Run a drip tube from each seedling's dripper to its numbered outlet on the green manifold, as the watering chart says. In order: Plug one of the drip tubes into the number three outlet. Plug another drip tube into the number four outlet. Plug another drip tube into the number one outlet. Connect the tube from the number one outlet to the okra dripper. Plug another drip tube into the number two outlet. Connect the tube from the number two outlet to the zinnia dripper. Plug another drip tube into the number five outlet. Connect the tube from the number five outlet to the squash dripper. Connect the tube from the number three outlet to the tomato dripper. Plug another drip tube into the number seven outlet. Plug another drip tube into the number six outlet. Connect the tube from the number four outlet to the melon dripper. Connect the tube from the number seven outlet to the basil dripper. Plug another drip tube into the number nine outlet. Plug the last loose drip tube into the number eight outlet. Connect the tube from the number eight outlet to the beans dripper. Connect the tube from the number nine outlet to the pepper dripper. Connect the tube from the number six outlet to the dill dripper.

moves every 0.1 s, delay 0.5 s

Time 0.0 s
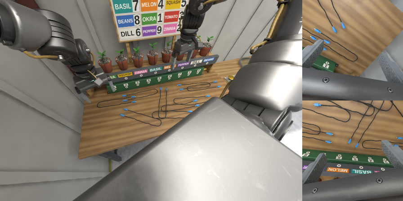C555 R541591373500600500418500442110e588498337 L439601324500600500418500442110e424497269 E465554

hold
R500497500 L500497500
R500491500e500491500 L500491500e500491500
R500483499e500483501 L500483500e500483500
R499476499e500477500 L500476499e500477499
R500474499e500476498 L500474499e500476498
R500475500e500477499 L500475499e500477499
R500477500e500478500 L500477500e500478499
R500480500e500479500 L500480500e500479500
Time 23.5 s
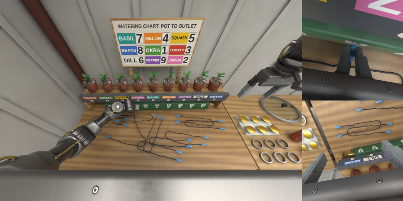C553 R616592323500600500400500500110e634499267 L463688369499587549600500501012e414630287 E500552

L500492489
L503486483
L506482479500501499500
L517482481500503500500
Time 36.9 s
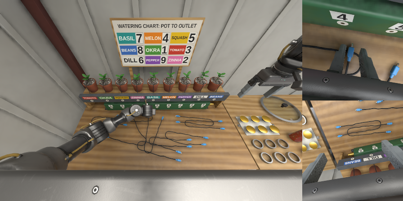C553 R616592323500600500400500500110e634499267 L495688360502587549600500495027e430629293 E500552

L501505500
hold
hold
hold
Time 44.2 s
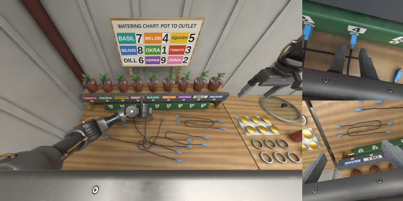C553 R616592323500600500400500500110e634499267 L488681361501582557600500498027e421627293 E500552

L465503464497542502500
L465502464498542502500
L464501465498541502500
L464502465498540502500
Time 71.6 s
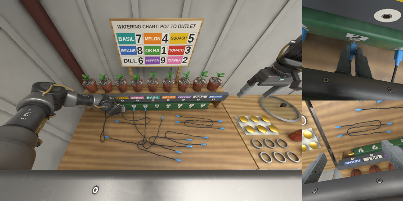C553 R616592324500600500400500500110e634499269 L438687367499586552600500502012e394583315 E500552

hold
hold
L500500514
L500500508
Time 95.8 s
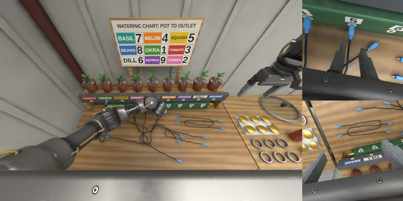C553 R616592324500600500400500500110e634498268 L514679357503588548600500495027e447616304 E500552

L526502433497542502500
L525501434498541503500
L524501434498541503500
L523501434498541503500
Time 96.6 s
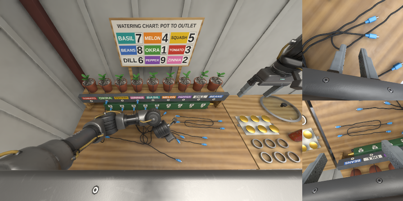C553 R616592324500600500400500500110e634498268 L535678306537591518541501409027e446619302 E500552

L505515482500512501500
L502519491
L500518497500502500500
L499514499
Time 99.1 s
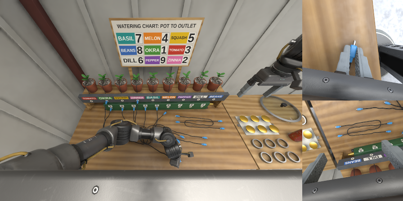C553 R616592324500600500400500500110e634499268 L546698272534593488466500406012e462623293 E500552

L496484502500498500500
L490490506500495500500
L483493511500491500500
L474493516499486500500
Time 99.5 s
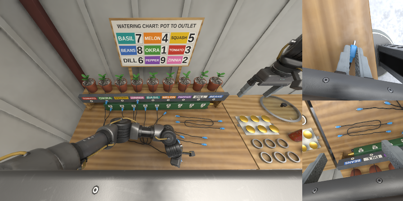C553 R616592324500600500400500500110e634499268 L546692272534593488466500406012e463621295 E500552

L466491522500481500500e467496513
L458489528500477500500e460490519
L450487532500473500500e455481524
L444485535500470500500e453472527
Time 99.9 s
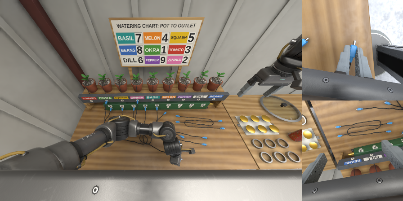C553 R616592324500600500400500500110e633498268 L544684273534593489469501405012e461620297 E500552

L442485536499468501500e454469524
L441485537499468501500e456466521
L440484538500467500500e457461520
L439484537500467500500e459461515
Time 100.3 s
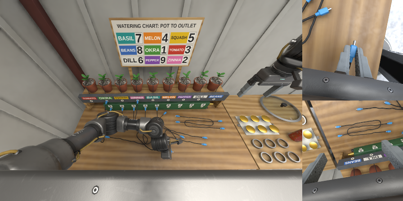C553 R616592324500600500400500500110e634498268 L528680284536593500501500400012e447618302 E500552

L439485537500468501500e461460512
L439485537500468501500e462460508
L439484537500468500500e462462502
L440484535500468500500e465461500
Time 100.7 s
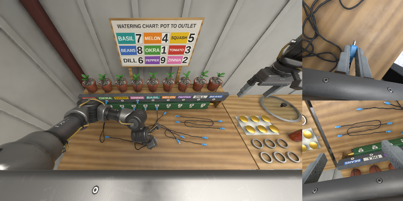C553 R616592324500600500400500500110e634499268 L503673300532593516546500411012e426606313 E500552

L442485534500469501500e467465498
L448487530499473501500e471474493
L455489526500477500500e474480491
L465491521500481500500e480485493
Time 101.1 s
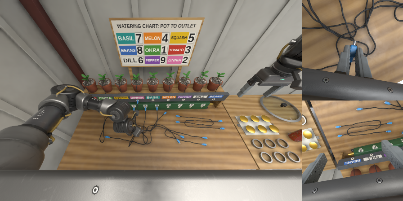C553 R616592324500600500400500500110e634498268 L480667314523593528578500438012e408589318 E500552

L473494518500486501500
L483498521500491501500
L490503525500495500500
L496506530
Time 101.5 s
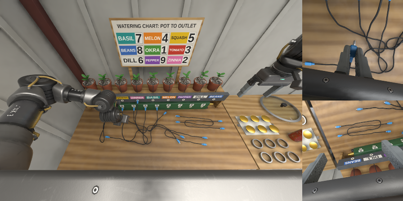C553 R616592324500600500400500500110e634499268 L455661328508593535598500478012e393575316 E500552

L498509534
L499510535501500500500
L499510536
L500509534
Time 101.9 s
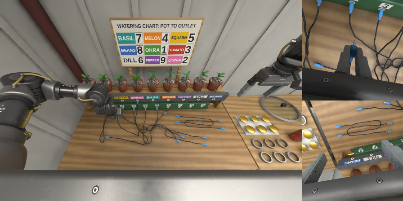C553 R616592324500600500400500500110e634498268 L443658338500593536600500501012e386570313 E500552

L500508531
L500505522
L500503514
L500501506
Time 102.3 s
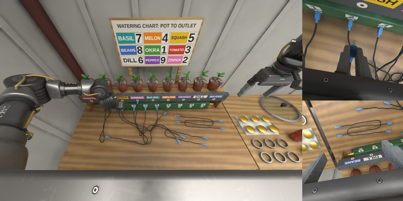C553 R616592324500600500400500500110e634498268 L441662353499593536600500502012e387572313 E500552

hold
hold
hold
L500500500
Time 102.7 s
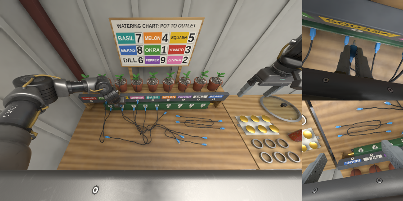C553 R616592324500600500400500500110e634498267 L441665364499593536600500502012e391574315 E500552

hold
hold
L500500502
L500500504
L500500508
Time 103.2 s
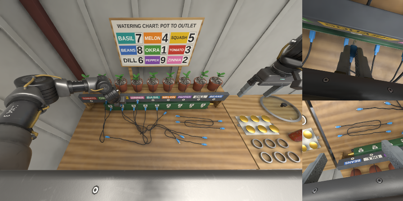C553 R616592324500600500400500500110e634498268 L441665365499593536600500502012e391574315 E500552

L500500511
L500499513
L500499513
L500499517
L500500520
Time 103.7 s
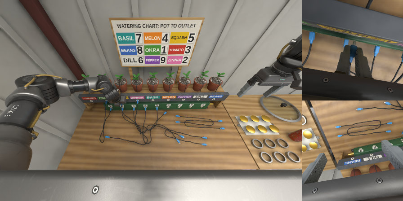C553 R616592324500600500400500500110e634498268 L441665366499593536600500502012e392574316 E500552

L500500521
L500500519
hold
R500502506 L500500519
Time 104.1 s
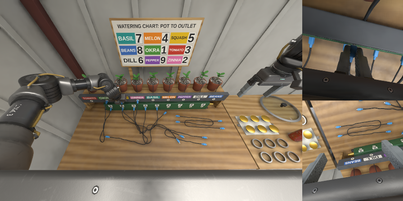C553 R616592324500600500400500500110e634499269 L441665371499594534600500502012e394574318 E500552

hold
hold
L500500514
R499502507 L500500508
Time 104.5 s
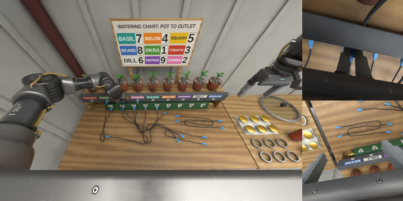C552 R616591324500600501400500500110e634499270 L441666373499594533600500502012e396575320 E500552

L500500503
L501500498
L501500497
hold
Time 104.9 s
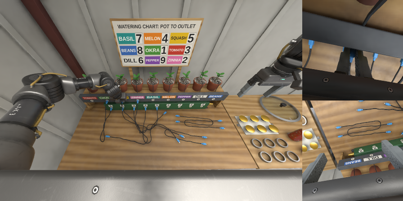C552 R616591324500600501400500500110e634499270 L441666373499594533600500502012e396575320 E500552

hold
R500500499500499500500 L500499497
R500500500
L500499497
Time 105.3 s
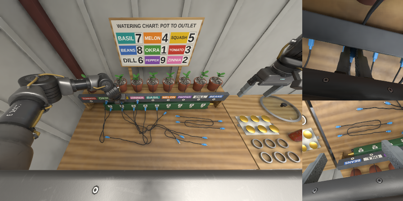C553 R616592323500600500400500500110e634498267 L441665370499593536600500502012e394574316 E500552

L500499499500500500500
hold
hold
hold
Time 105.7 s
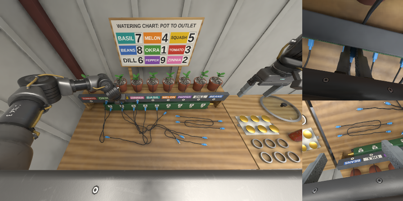C553 R616592323500600500400500499110e634498267 L441665370499593537600500502012e393575316 E500552

L500500500
hold
hold
hold
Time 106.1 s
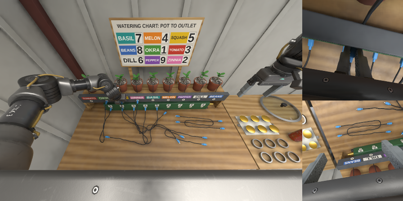C553 R616592324500600500400500499110e633498268 L441665371499593537600500502012e394575316 E500552

L500500500500500500515
hold
hold
hold
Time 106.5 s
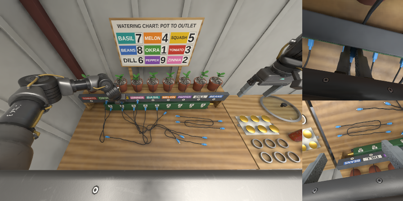C553 R616592324500600500400500499110e633498268 L441666371499593537600500502012e394575316 E500552

hold
L500497494
L500493487499500500500
L500489479
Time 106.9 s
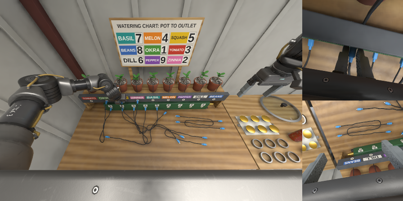C553 R616592324500600500400500499110e633498268 L441665371499593537600500502023e394575316 E500552

L499486471500498500500
L496488464500493500500
L492492460500486500500
L486502459499478500500e501496501
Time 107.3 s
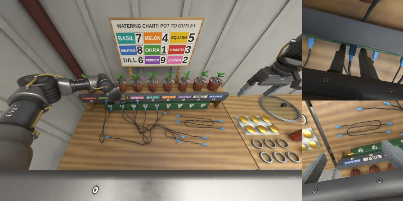C553 R616592324500600500400500499110e633498268 L441665369499593536600500502027e393575316 E500552

L481512460499470500500e511490508
L477518460499464501500e519488513
L475521458499461501500e524490514
L475521458500461500500e522495511
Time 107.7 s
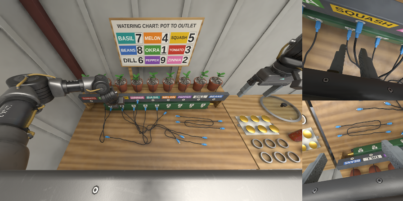C553 R616592324500600500400500499110e634498268 L440660356497593536600500509027e388572314 E500552

L474521457500460500500e517502507
L475520457499461501500e509512502
L477520458499463501500e499520496
L482521466500469500500e495521493
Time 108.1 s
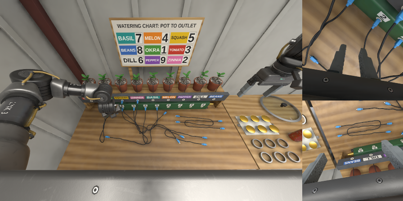C553 R616592324500600500400500499110e633498268 L432665339482593531585500552027e391569316 E500552

L486523474500476500500e495519493
L491523484500486500500
L496521493500493500500
L499518497
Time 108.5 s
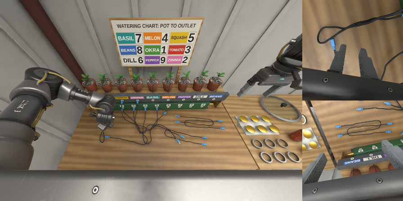C553 R616592324500600500400500499110e633498268 L421674321468593516544500590027e397570319 E500552

L501514499
L500509500
hold
hold
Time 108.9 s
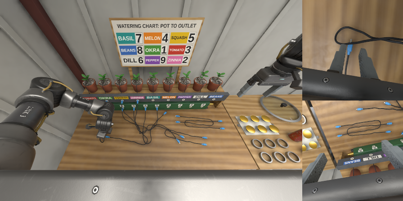C553 R616592324500600500400500499110e634498268 L416683311465593506515500599027e396579316 E500552

L500500500
L501504500
L501509501
L501514501
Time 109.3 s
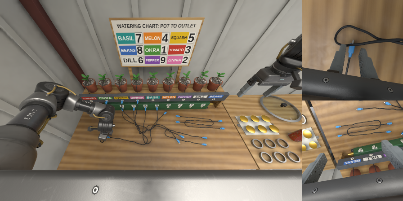C553 R616592324500600500400500499110e633498268 L416689310464593505514500599027e396584315 E500552

L500517500
L500516500
L500512500500500500473
L500506500
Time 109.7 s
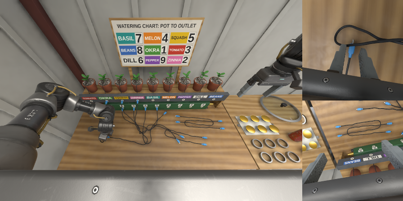C553 R616592324500600500400500499110e633498268 L416690311465593505514500599027e396584315 E500552

hold
hold
L500501499
L502501499
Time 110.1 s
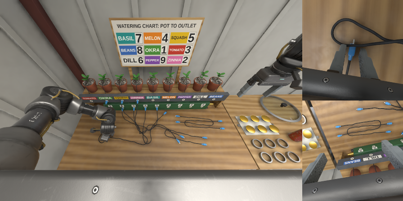C553 R616592324500600500400500499110e634498268 L416697311464593505514500599027e397589313 E500552

L505501499
L508501498
L510500498
L508494499499500498500
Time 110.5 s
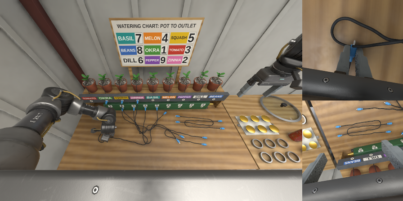C553 R616592324500600500400500499110e633498268 L416697311464593505514500599012e398590313 E500552

L505484500
L502473501500501496500e488477504
L500465502500502494500
L494461507498506493500
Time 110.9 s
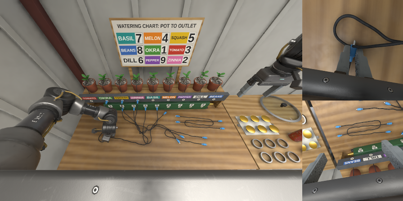C553 R616592324500600500400500499110e634498268 L418697310464593505513500599012e399590314 E500552

L487463514498513493500
L477470524498522493500
L469476533497530494500
L463479541497536495500
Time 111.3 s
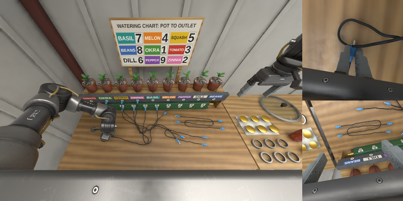C553 R616592324500600500400500499110e633498268 L420689310469595505515499599012e398586315 E500552

L461480544498539495500
L460480544499540497500e470484472
L459480544501540499500
L460481543502539501500
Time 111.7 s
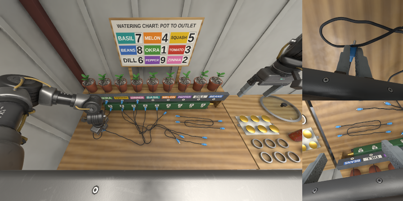C553 R616592324500600500400500499110e633498268 L413674318480598508538501592012e382571310 E500552

L462482541504537502500
L469484535506531502500e491495489
L477489527507523502500e492501489
L486499520508514501500
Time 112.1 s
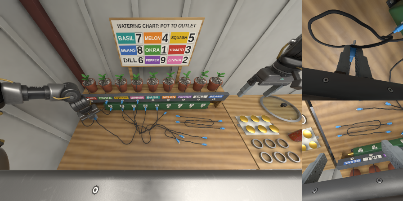C553 R616592324500600500400500499110e634498268 L397666337491599513582500557012e366561298 E500552

L493507517508507501500
L497513516507503501500
L500514516506501500500
L500513513505500500500
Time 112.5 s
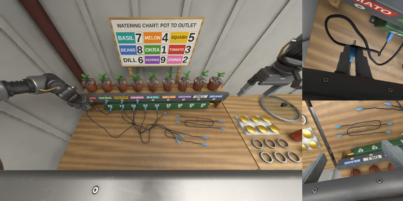C553 R616591324500600500400500499110e633498268 L382658353498598522599499512012e361556292 E500552

L500510509
L500505504502500500500
L500501501
hold
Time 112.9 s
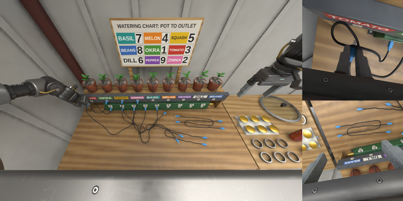C553 R616592324500600500400500499110e634498268 L379662361500595532600500502012e360560291 E500552

hold
hold
L500499501501500500500
L501499501503500500500
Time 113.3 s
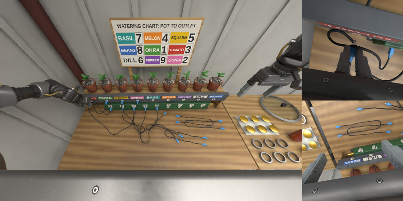C553 R616592324500600500400500499110e633498268 L379665364500593536600500502012e361563292 E500552

L501499502505500500500
L500498504505500501500
L500498508504500500500
L500499512
L500500514
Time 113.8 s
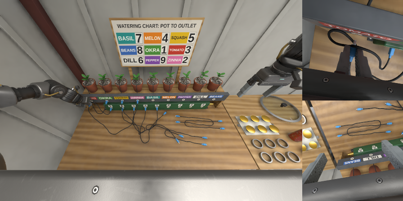C553 R616592324500600500400500499110e634498268 L379665364500593537600500502012e361564292 E500552

L501499514
L500498518
L500498521
R500501503 L501498522
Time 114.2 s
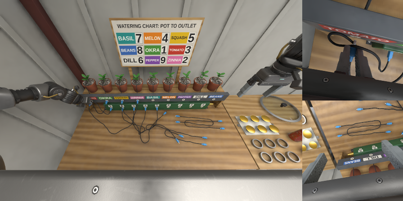C553 R616592324500600500400500499110e634498268 L379665366499591542600500502012e360564291 E500552

L501499524
hold
hold
hold
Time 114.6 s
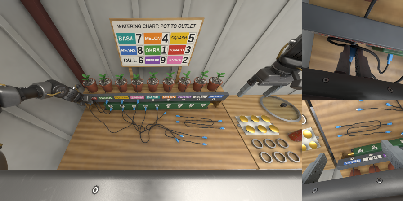C553 R616592324500600500400500499110e633498269 L379665370500592540600500502012e362565295 E500552

R500502506 L501499522
R500502506 L501499521
L501499516
R499502507 L501499511
